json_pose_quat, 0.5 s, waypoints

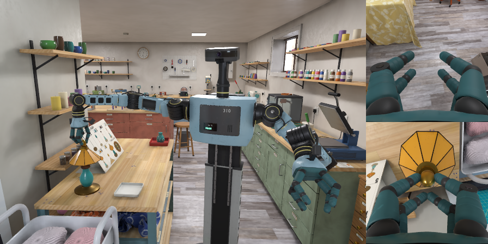R 277 -695 1070, 0 0 -100, 99 10 0, 19, tips 19 -17 131, 19 19 130, -19 7 127, -19 -6 127. L 597 349 1110, 80 14 -58, 17 -98 0, 41, tips 18 29 131, 19 -29 131, -19 -29 131, -19 29 131. Base. Camera 1234 207 1441, -92 -32 -21, -33 94 1
{"right": {"position": [0.277, -0.695, 1.070], "rotation": [0.002, -0.671, -0.742, -0.001], "gripper": 0.019, "thumb": [0.019, -0.017, 0.131], "index": [0.019, 0.019, 0.130], "middle": [-0.019, 0.007, 0.127], "ring": [-0.019, -0.006, 0.127]}, "left": {"position": [0.597, 0.349, 1.110], "rotation": [0.040, -0.885, -0.077, -0.457], "gripper": 0.041, "thumb": [0.018, 0.029, 0.131], "index": [0.019, -0.029, 0.131], "middle": [-0.019, -0.029, 0.131], "ring": [-0.019, 0.029, 0.131]}, "base": [0.000, 0.000, 0.000]}

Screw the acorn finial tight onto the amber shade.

{"right": {"position": [0.257, -0.685, 1.070], "rotation": [0.000, -0.987, -0.161, 0.000], "gripper": 0.004, "thumb": [0.019, -0.009, 0.128], "index": [0.019, 0.007, 0.126], "middle": [-0.019, 0.006, 0.126], "ring": [-0.019, -0.005, 0.126]}, "left": {"position": [0.596, 0.348, 1.110], "rotation": [0.042, -0.886, -0.073, -0.455]}, "base": [0.000, 0.000, -0.001]}
